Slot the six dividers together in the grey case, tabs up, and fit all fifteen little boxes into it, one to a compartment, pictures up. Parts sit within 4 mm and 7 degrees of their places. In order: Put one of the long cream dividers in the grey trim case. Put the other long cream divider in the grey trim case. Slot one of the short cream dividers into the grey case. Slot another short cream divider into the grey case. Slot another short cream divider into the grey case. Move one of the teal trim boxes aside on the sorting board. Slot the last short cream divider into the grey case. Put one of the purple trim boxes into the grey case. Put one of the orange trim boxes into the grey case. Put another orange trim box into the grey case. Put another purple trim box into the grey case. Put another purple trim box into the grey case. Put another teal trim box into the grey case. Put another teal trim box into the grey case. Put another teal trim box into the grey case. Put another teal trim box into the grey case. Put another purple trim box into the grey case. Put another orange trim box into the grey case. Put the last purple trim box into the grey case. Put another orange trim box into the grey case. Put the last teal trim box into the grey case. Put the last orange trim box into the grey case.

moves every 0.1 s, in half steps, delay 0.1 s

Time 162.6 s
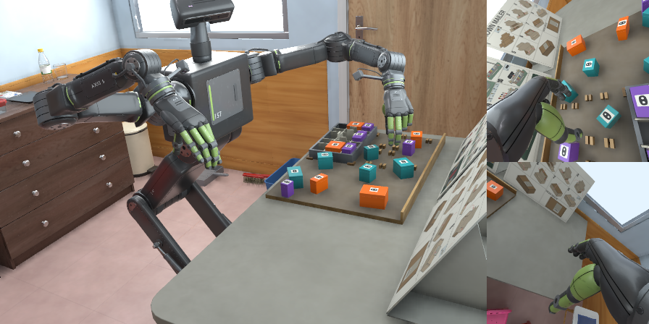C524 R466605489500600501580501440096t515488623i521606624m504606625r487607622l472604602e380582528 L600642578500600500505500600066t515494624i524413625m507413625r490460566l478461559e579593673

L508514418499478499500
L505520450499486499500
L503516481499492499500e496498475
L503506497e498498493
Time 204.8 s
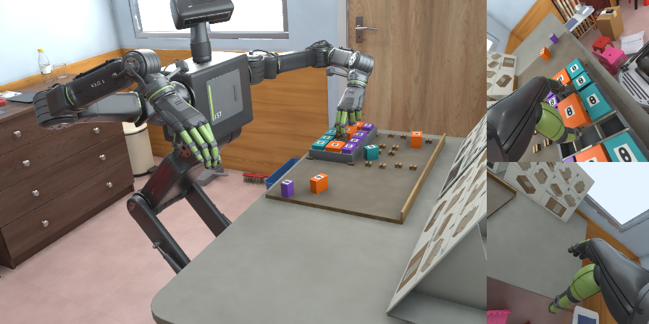C524 R466605489500600501580500440096t515488623i521606624m504606625r487607622l472604602e380582528 L574649621501600499553500585061t515492624i524416625m507416625r490457556l478458551e568607711

Lt501502500i500497500
hold
Lm500499500r500502502l500501502
L499490499t500503500i500497500m500497500r500501504l500501503
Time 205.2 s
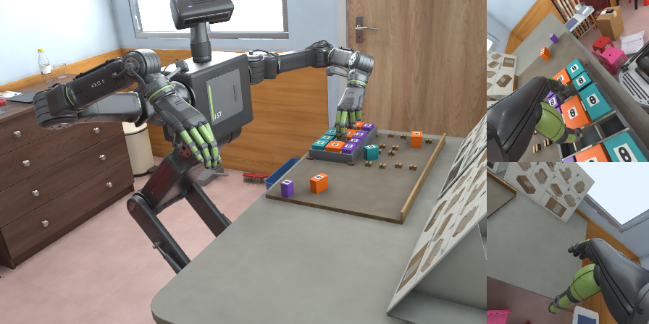C524 R466605489500600501580500440096t515488623i521606624m504606625r487607622l472604602e380582528 L574649621501600499553500585065t516493624i524413625m507413625r490457556l478458551e568607711

L496478496r500503504l501502506
L482470478t499502500r500501506l500501504
L462470449500502500500r500501503
L444478422500506500500r500500502l500500502
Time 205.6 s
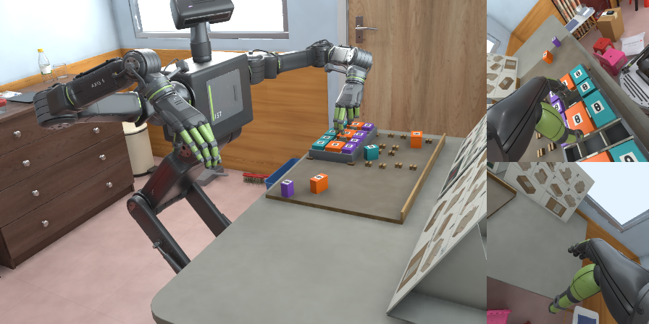C524 R466605489500600501580500440096t515488623i521606624m504606625r487607622l472604602e380582528 L571644618501600499553500585070t515496624i524410625m507411625r490460562l478460556e569606709

L431488404499506501500r500500502e536494414
L426494397499506501500e533492405
L425496396500506500500r500500502l500500502e529494394
L425498398500506500500r500500502e519496385
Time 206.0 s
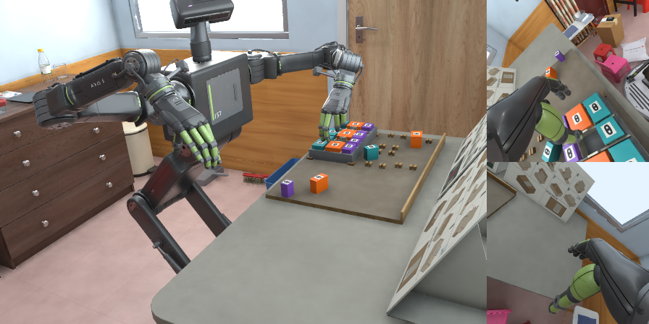C524 R466605489500600501580501440096t515488623i521606624m504606625r487607622l472604602e380582528 L556642596501600500557500582071t515496624i524410625m507411625r490460564l478460558e576605691

L425500401500508500500e511498382
L426498400497508500500l501501501e501494381
L425500398497506500500e491494380
L424498400497506500500e479494381
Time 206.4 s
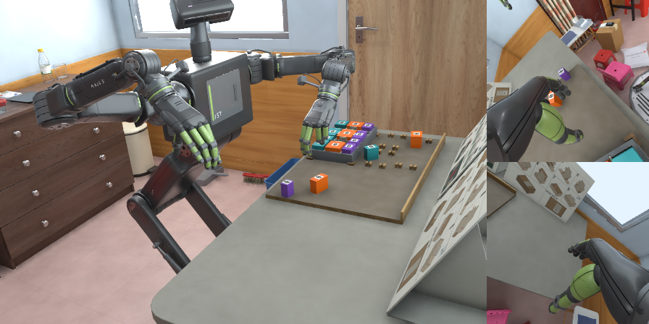C524 R466606488500600501580501440096t515488623i521606624m504606625r487607622l472604602e380582528 L540642573501600500562499579071t515496624i524410625m507411625r490460566l479461560e579604665

L425498401500506500500t500498500i500501500m500501500e469494380
L429502405500506500500t500487500i500512500m500512500e461496388
L435508414497506500500e458502401
L451516436497504500500t500488500i500511500m500512500e463508428
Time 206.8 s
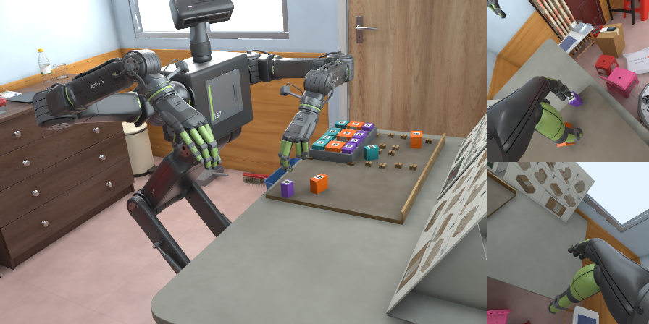C524 R466606488500600501580501440096t515488623i521606624m504606625r487607622l472604602e380582528 L524643551501600501565499576058t515490624i524416626m507417625r490460566l479461560e573602639

L473520464t500498500i500501500m500501500
L491514486t500494499i499503499m500503499r500500498l500499498
L499506499t500501500i500501500m500501500r499500500l500499500
Lt500497500i500504500m500504500r500500499l500500499
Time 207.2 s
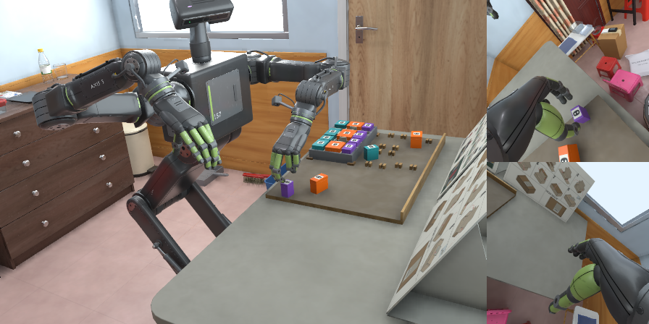C524 R466605489500600501580501440096t515488623i521606624m504606625r487607622l472604602e380582528 L519647544501600500566499575043t515481624i523423625m507423625r490460565l479461559e567604628

Lt500501500i500499500m500499500r500500501l500500501
Lt500495500i500502500m500502500
Lt500500501i500501500m499500500
Lt500501500m500501500
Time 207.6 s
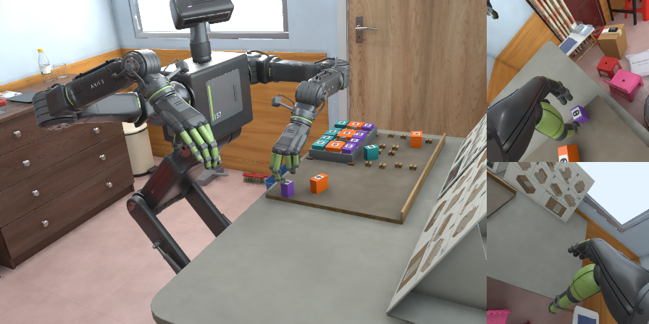C524 R466605489500600501580501440096t515488623i521606624m504606625r487607622l472604602e380582528 L518647544501600500566500575040t515480624i524424625m507425625r490460566l479461559e567604628

L502496504t500502500
hold
hold
L497500503
L497510503
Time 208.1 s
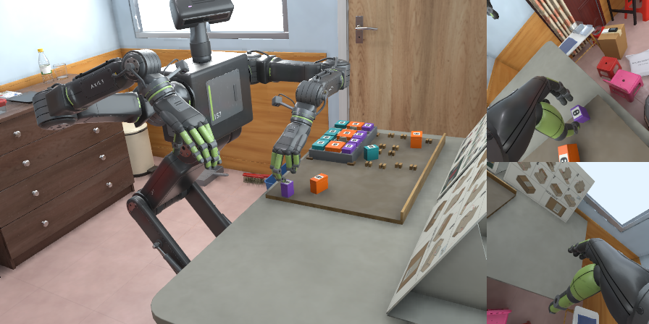C524 R466605489500600501580501440096t515488623i521606624m504606625r487607622l472604602e380582528 L519647544501600500566500575041t515481624i524426625m507425625r490460566l479461560e567604629

L497524503
L499528501t500495500i500502500m500502500r500500499l500500499
L499526501i500504500m500504500r500500501l500501500
L500514503t500488500i500512500m500512500
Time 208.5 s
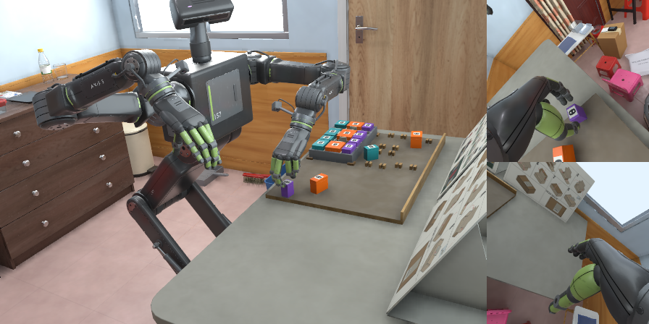C524 R466605489500600501580501440096t515488623i521606624m504606625r487607622l472604602e380582528 L518651544501600500566499575040t515481624i524426625m507426625r490460566l478461559e567607628

Lt500492500i500509500m500509500r500500501
L500498503t500495499i500502499m500502499r500500499l501500499
Lt501492498i499501499m499501499r500500497l501499497
hold
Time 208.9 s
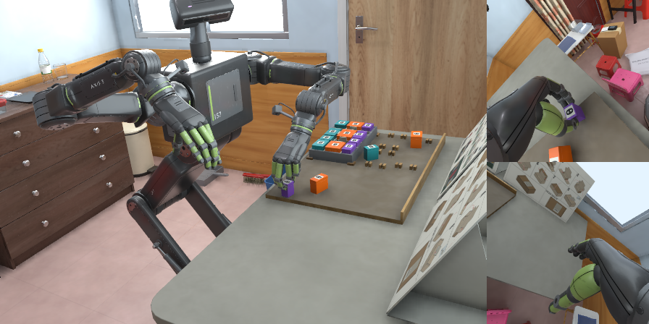C524 R466605489500600501580501440096t515488623i521606624m504606625r487607622l472604602e380582528 L518653544501600500566500575026t515474625i524433626m507433626r490460566l478461559e567608629

L500496503t501491498i499505499m500504499r500500497l501500497
L500482503t500493498m500505498r500500497l501500498
L500464503r500500497l501500498
L503444508500498500500r500500497l500500498
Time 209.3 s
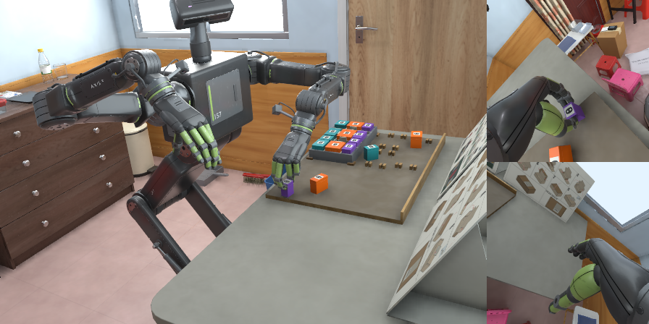C524 R466605489500600501580501440096t515488623i521606624m504606625r487607622l472604602e380582528 L518652544501600500566500575025t515472624i523432625m506432625r490460563l479461556e567608629

L512432516500492500500e511458518
L534440540500478500500t501492498i500504499m500503499r500500497l500500498e526454548
L557460566500462500500
L573480586499450501500
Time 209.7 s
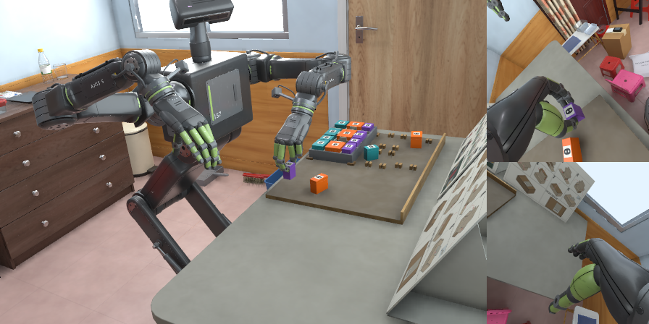C524 R466605488500600501580500440096t515488623i521606624m504606625r487607622l472604602e380582528 L522640548501600500560500580025t515473624i523433625m506433625r490460560l479461554e570600633

L581492596499444501500m500504499r500499498l500499499
L583498598501440501500
L585498597503440500500e515482617
L583498596503442500500r499499499l500499499e506488617
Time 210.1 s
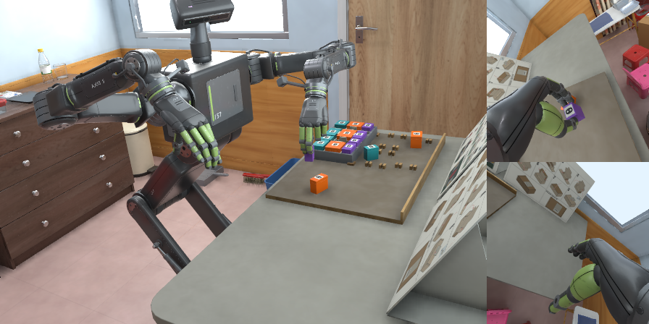C524 R466605489500600501580501440096t515488623i521606624m504606625r487607622l472604602e380582528 L539638567500600499522501597025t515473624i524433625m506433625r490460557l479460552e578596659

L582498597500442500500e496498613
L583500598500442500500e488502608
L585498597503440500500r500498499l500499500e482498600
L585498597503440500500
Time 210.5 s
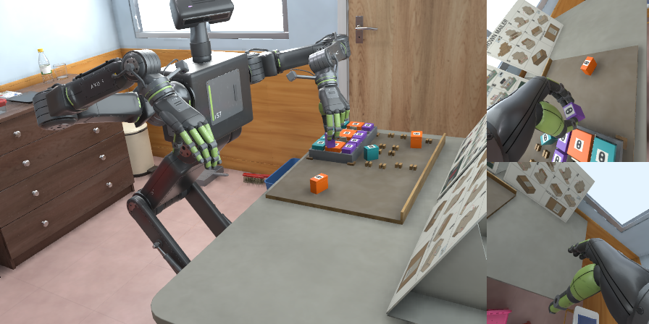C524 R466605489500600501580501440096t515488623i521606624m504606625r487607622l472604602e380582528 L557638588500600499478501598025t515473624i524433625m506433625r490459556l478459551e577595685

L585498597503442500500
L585498597500442500500
L580500593500444500500
L573502583503450500500
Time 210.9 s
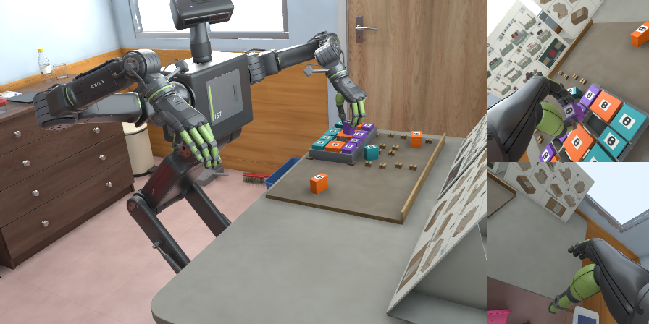C524 R466605489500600501580500440096t515488623i521606624m504606625r487607622l472604602e380583528 L576637610500600499438501578025t515473624i524433625m506433625r490457556l478458551e571597705

L562502568503458500500
L540504545503472500500
L524506527501484499500
L510504512500492500500
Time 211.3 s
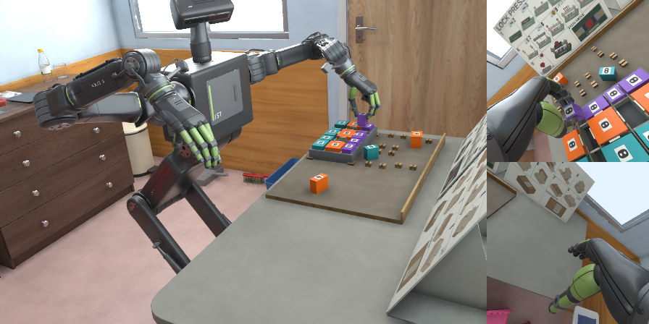C524 R466605489500600501580500440096t515488623i521606624m504606625r487607622l472604602e380583528 L589638624500600500416500555025t515473624i524433625m506433625r490457556l478458551e566599714

L503502503
L500500500501500499500
hold
L500498500
